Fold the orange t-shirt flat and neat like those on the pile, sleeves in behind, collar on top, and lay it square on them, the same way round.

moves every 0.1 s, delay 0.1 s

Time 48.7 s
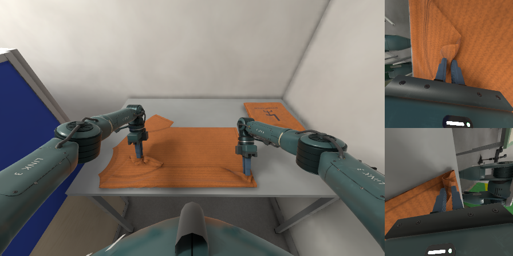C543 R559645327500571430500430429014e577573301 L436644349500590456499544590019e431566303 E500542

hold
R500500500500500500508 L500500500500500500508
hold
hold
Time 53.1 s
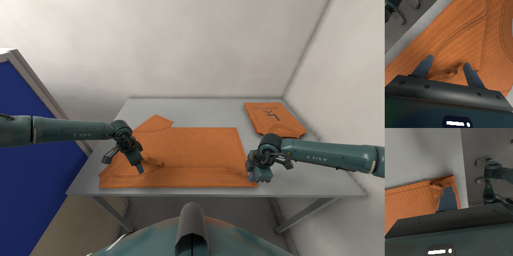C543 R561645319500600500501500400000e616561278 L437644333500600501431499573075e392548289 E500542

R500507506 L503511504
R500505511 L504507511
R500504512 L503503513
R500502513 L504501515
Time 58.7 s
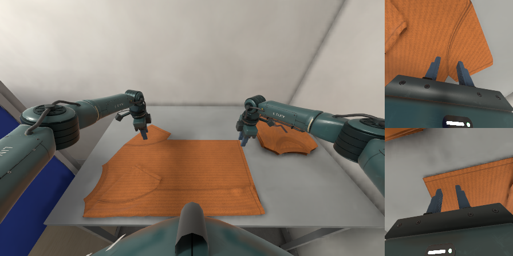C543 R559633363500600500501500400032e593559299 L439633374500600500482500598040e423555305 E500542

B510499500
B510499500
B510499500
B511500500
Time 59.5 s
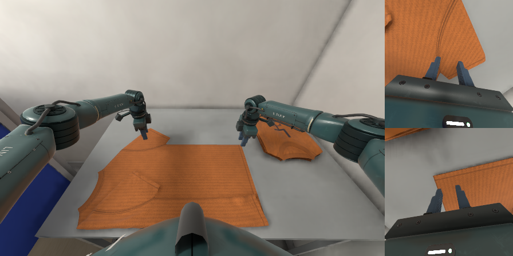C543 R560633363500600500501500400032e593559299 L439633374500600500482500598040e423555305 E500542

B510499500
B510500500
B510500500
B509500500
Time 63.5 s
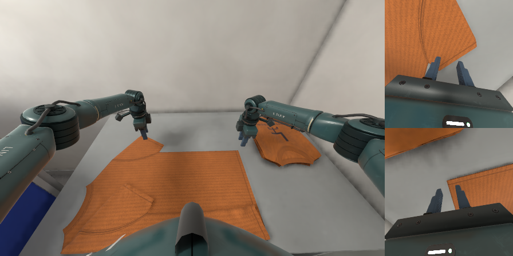C543 R559633363500600500501500400032e592559299 L439633374500600500482500598040e423555304 E500542

hold
hold
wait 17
R500499500e501502500 L500499500e498501500
Re502504500 Le496503500
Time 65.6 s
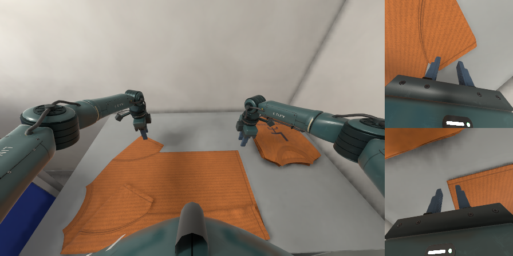C543 R559633363500600500501500400032e593559299 L439632374500600500482500598040e422555304 E500542

Re503506500 Le495504500
Re503507500 Le495505500
Re504509500 Le494506500
R500499500e504510500 Le494507499
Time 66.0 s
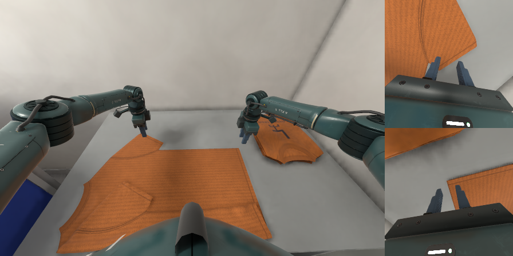C543 R559626363500600500501500400032e594556299 L439626374500600501482499598040e420551304 E500542

Re504510500 Le495508499
Re503511500 Le495509499
Re503512500 Le495510499
Re502511500 Le496509499
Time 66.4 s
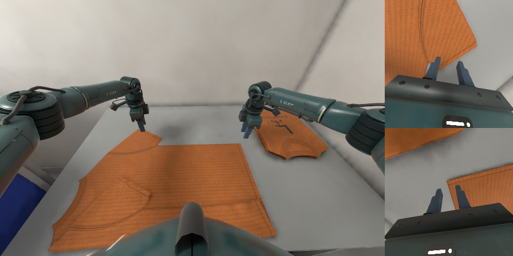C543 R560617363500600500501500400032e596552298 L439617374500600501482499598040e418546303 E500542

Re502511500 Le497509499
R500500500e502510500 Le497508500
Re501509500 Le498509499
Re501508500 L500500500e498508500
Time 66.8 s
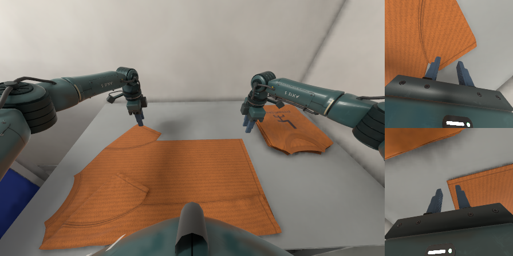C543 R560609363500600500501500400032e596548298 L439609374500600501482499598040e417542303 E500542

R500501500e500507500 Le500507500
Re500505500
Re500503500 Le500502500
hold
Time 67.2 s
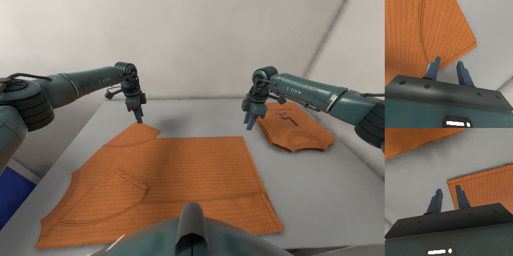C543 R559606363500600500501500400032e597547298 L439606374500600500482500598040e416541303 E500542

hold
hold
L500501500
hold
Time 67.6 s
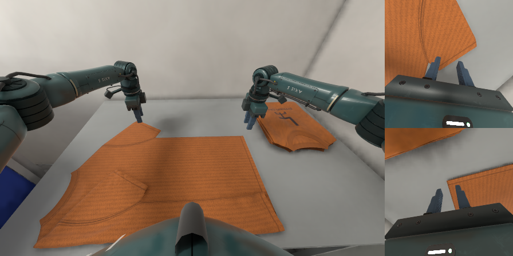C543 R560606363500600500501500400032e597547298 L439605374500600500482500598040e416540303 E500542

R499501499
R498504498 L499503501500501500500
R497506498 L497506502500502500500
R496508497500499500500 L496509503500503500500
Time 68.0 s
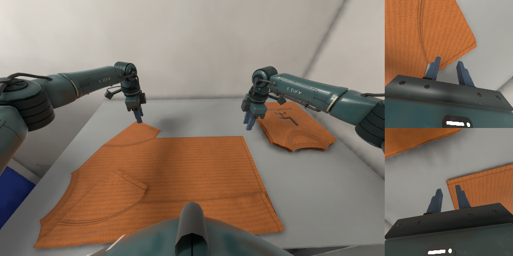C543 R559607363500600500501500400032e597548298 L438607374500600500483500599040e417541303 E500542

R494510496 L495510503500503500497
R494511496500499500500 L495511503500503500500
R494512496500499500503 L495512504500504500500
R494512495500499500500 L494512504500504500500
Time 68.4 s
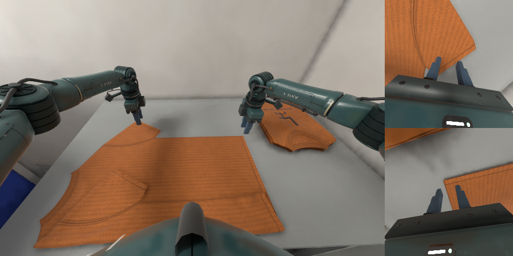C543 R556612361500600500502500400033e597550298 L436611376500600500489500599037e419544304 E500542

R493512495500499500500 L494512504500504500500
R494511495500499500500 L495511504500503500500
R495510496500499500500 L496510503500503500500
R496508497500499500500 L496508503500503500500
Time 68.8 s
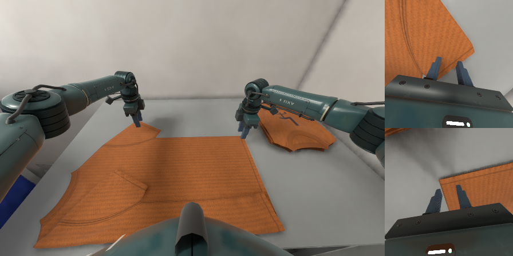C543 R554617359500600500504500400035e596552298 L434616377500600500494500600037e421548304 E500542

R496506498 L496506503
hold
hold
hold
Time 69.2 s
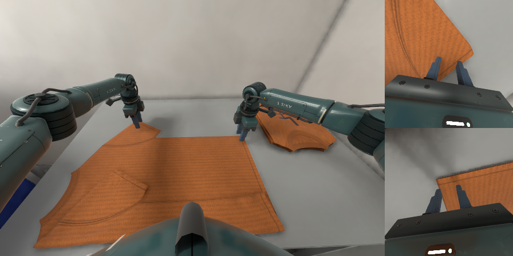C543 R553618358500600500504500400035e596553298 L433618378500600500495500600037e423549305 E500542

hold
R500502500 L500502500
R500504500 L499504501
R500507500 L499507502
R500509500 L499509502
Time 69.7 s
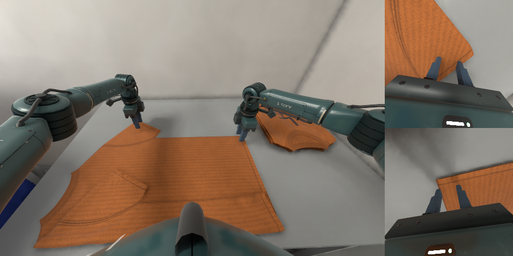C543 R553619358500600500504500400035e596553298 L433619378500600500495500600037e425550305 E500542

R500510500 L499510502
R500510500 L498510502
R500508500 L499507502
R500505500 L500505501
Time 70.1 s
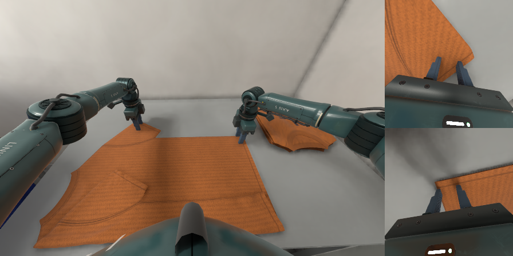C543 R553623358500600500504500400035e595555298 L432623379500600500495500600037e429553306 E500542

L499504500500500500497
L499503500500500500496
hold
L500503500500500500503
